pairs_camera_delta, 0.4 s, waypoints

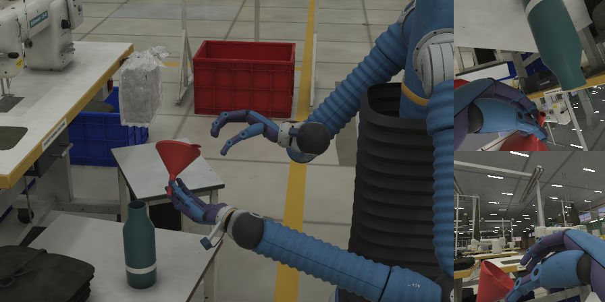R -15 -25 1770, -89 44 -12, -45 -82 36, 45, tips 15 11 144, 23 71 142, 6 72 143, -10 72 137. L -132 89 1735, -73 -68 8, 23 -35 -91, 12, tips 15 -30 145, 24 -57 143, 6 -57 143, -10 -51 137. Camera 1578, 0 -91 -41

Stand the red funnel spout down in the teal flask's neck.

R: position x=-5 y=+5 z=-2 rotation rx=-0.1 ry=-0.1 rz=-0.1 grip=-1 thumb thumb_x=+0 thumb_y=+0 thumb_z=+0 index index_x=+1 index_y=+1 index_z=+0 middle middle_x=+0 middle_y=+0 middle_z=+0 ring ring_x=+0 ring_y=+0 ring_z=+0 | L: position x=+1 y=+1 z=-5 rotation rx=+2.6 ry=+0.2 rz=-0.4 grip=-12 thumb thumb_x=+1 thumb_y=-16 thumb_z=-1 index index_x=-2 index_y=+11 index_z=-4 middle middle_x=+0 middle_y=+6 middle_z=-3 ring ring_x=+0 ring_y=+0 ring_z=+0
